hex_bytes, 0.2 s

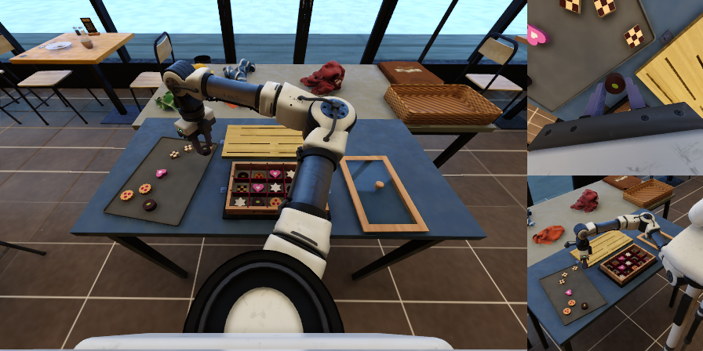R -199 435 469, 0 100 1, 55 -1 84, 35. Base. Head 0 52. Camera 510, 0 78 62, 100 0 0

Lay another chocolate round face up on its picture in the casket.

5A98697FC8088038FEB62800800800800800
